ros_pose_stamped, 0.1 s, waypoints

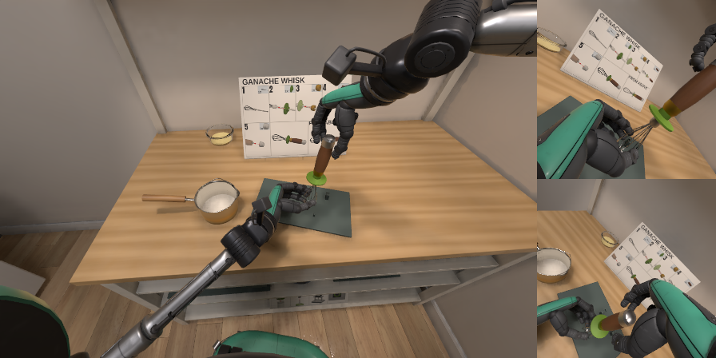R 461 -55 283, -4 2 -100, 88 47 -2, 42, tips 15 18 124, 23 75 126, 6 76 126, -10 40 66, -22 39 59. L 454 -37 118, 39 -89 -26, -92 -40 1, 20, tips 15 -27 124, 21 -61 125, 4 -63 125, -13 -57 121, -28 -59 109. Base. Head 9 41. Camera 119 13 522, 69 11 -72, 15 -99 -1
right_pose: {position: {x: 0.4606, y: -0.0549, z: 0.2829}, orientation: {x: -0.513, y: -0.858, z: 0.000, w: 0.021}}
right_gripper: {position: 0.0425}
right_thumb: {thumb_x: 0.0150, thumb_y: 0.0180, thumb_z: 0.1243}
right_index: {index_x: 0.0235, index_y: 0.0752, index_z: 0.1259}
right_middle: {middle_x: 0.0057, middle_y: 0.0756, middle_z: 0.1257}
right_ring: {ring_x: -0.0099, ring_y: 0.0402, ring_z: 0.0657}
right_little: {little_x: -0.0216, little_y: 0.0392, little_z: 0.0593}
left_pose: {position: {x: 0.4544, y: -0.0367, z: 0.1184}, orientation: {x: 0.665, y: -0.432, z: 0.510, w: 0.335}}
left_gripper: {position: 0.0205}
left_thumb: {thumb_x: 0.0149, thumb_y: -0.0269, thumb_z: 0.1237}
left_index: {index_x: 0.0210, index_y: -0.0615, index_z: 0.1252}
left_middle: {middle_x: 0.0041, middle_y: -0.0632, middle_z: 0.1254}
left_ring: {ring_x: -0.0126, ring_y: -0.0573, ring_z: 0.1214}
left_little: {little_x: -0.0280, little_y: -0.0586, little_z: 0.1090}
base: {forward: 0.0000, left: 0.0000, turn_left: 0.000}
head: {pan: 0.151, tilt: 0.720}

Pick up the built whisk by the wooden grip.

right_pose: {position: {x: 0.4599, y: -0.0551, z: 0.2802}, orientation: {x: -0.516, y: -0.856, z: -0.002, w: 0.021}}
right_gripper: {position: 0.0437}
right_thumb: {thumb_x: 0.0152, thumb_y: 0.0180, thumb_z: 0.1243}
right_index: {index_x: 0.0234, index_y: 0.0758, index_z: 0.1259}
right_middle: {middle_x: 0.0057, middle_y: 0.0758, middle_z: 0.1257}
right_ring: {ring_x: -0.0101, ring_y: 0.0403, ring_z: 0.0655}
right_little: {little_x: -0.0212, little_y: 0.0391, little_z: 0.0589}
left_pose: {position: {x: 0.4538, y: -0.0360, z: 0.1188}, orientation: {x: 0.665, y: -0.431, z: 0.510, w: 0.335}}
left_gripper: {position: 0.0060}
left_thumb: {thumb_x: 0.0149, thumb_y: -0.0518, thumb_z: 0.1150}
left_index: {index_x: 0.0198, index_y: -0.0494, index_z: 0.1215}
left_middle: {middle_x: 0.0044, middle_y: -0.0493, middle_z: 0.1176}
left_ring: {ring_x: -0.0127, ring_y: -0.0569, ring_z: 0.1216}
left_little: {little_x: -0.0279, little_y: -0.0595, little_z: 0.1090}
base: {forward: 0.0004, left: -0.0006, turn_left: 0.000}
head: {pan: 0.142, tilt: 0.721}
